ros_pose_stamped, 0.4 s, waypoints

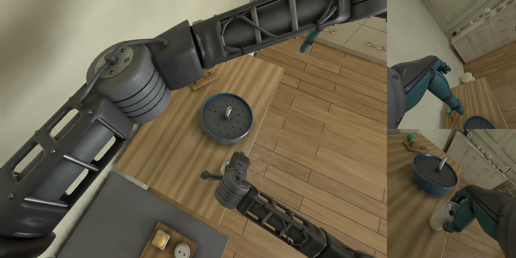R 377 -86 887, -1 -1 -100, 97 -26 0, 51, tips 16 14 124, 24 80 125, 6 79 125, -10 41 58. L 679 -135 1270, 18 2 -98, -98 -5 -18, 96, tips 15 12 123, 21 -106 124, 4 -106 125, -13 -107 122. Base. Camera 213 16 1613, 35 10 -93, 29 -96 0
right_pose: {position: {x: 0.3766, y: -0.0856, z: 0.8871}, orientation: {x: 0.793, y: 0.609, z: -0.006, w: 0.003}}
right_gripper: {position: 0.0509}
right_thumb: {thumb_x: 0.0156, thumb_y: 0.0137, thumb_z: 0.1245}
right_index: {index_x: 0.0237, index_y: 0.0797, index_z: 0.1254}
right_middle: {middle_x: 0.0062, middle_y: 0.0794, middle_z: 0.1250}
right_ring: {ring_x: -0.0102, ring_y: 0.0412, ring_z: 0.0584}
left_pose: {position: {x: 0.6794, y: -0.1353, z: 1.2699}, orientation: {x: -0.723, y: 0.685, z: -0.062, w: 0.069}}
left_gripper: {position: 0.0960}
left_thumb: {thumb_x: 0.0151, thumb_y: 0.0120, thumb_z: 0.1231}
left_index: {index_x: 0.0211, index_y: -0.1057, index_z: 0.1242}
left_middle: {middle_x: 0.0040, middle_y: -0.1062, middle_z: 0.1253}
left_ring: {ring_x: -0.0125, ring_y: -0.1069, ring_z: 0.1215}
base: {forward: 0.0000, left: 0.0000, turn_left: 0.000}

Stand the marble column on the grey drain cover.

right_pose: {position: {x: 0.4437, y: -0.0656, z: 0.9571}, orientation: {x: 0.793, y: 0.609, z: -0.004, w: 0.003}}
right_gripper: {position: 0.0361}
right_thumb: {thumb_x: 0.0174, thumb_y: 0.0408, thumb_z: 0.1191}
right_index: {index_x: 0.0228, index_y: 0.0654, index_z: 0.1233}
right_middle: {middle_x: 0.0061, middle_y: 0.0670, middle_z: 0.1219}
right_ring: {ring_x: -0.0102, ring_y: 0.0425, ring_z: 0.0558}
left_pose: {position: {x: 0.6803, y: -0.1357, z: 1.2707}, orientation: {x: -0.722, y: 0.686, z: -0.061, w: 0.069}}
base: {forward: -0.0005, left: 0.0001, turn_left: 0.000}
